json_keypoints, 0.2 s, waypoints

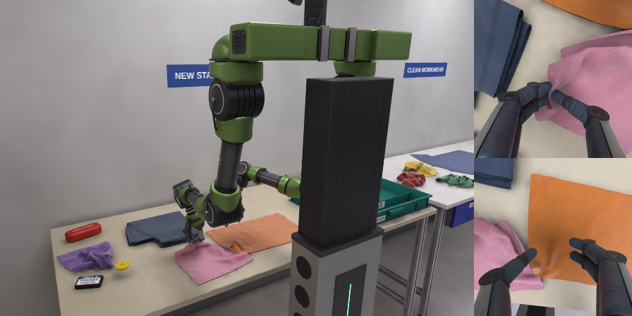R 503 -4 107, 10 0 -99, 26 -96 3, 50, tips 0 -34 145, 12 33 147, -12 33 147. L 499 188 61, 22 0 -98, -91 -37 -20, 0, tips 0 6 140, 12 -9 145, -12 -9 145. Base. Camera -732 698 815, 83 -49 -28, -51 -86 0
{"right": {"points": [490.5, -3.1, 226.8, 493.7, 29.9, 106.3, 512.1, -37.2, 108.5], "thumb": [0.0, -33.6, 145.5], "index": [11.5, 33.0, 146.9], "middle": [-11.5, 33.0, 146.8]}, "left": {"points": [473.0, 188.1, 178.1, 490.1, 184.1, 59.0, 508.3, 191.5, 63.0], "thumb": [0.0, 5.9, 140.3], "index": [11.5, -9.5, 144.5], "middle": [-11.5, -8.8, 144.6]}, "base": [0.0, 0.0, 0.000]}

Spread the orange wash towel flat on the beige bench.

{"right": {"points": [490.6, -3.1, 226.7, 493.6, 30.1, 106.2, 512.2, -37.4, 108.5], "thumb": [0.0, -33.9, 145.5], "index": [11.5, 33.3, 146.9], "middle": [-11.5, 33.4, 147.1]}, "left": {"points": [496.9, 190.2, 158.0, 503.5, 186.5, 37.8, 522.2, 193.3, 40.3], "thumb": [0.0, -15.0, 127.5], "index": [11.5, 11.4, 133.6], "middle": [-11.5, 11.6, 134.3]}, "base": [0.1, 0.0, 0.000]}
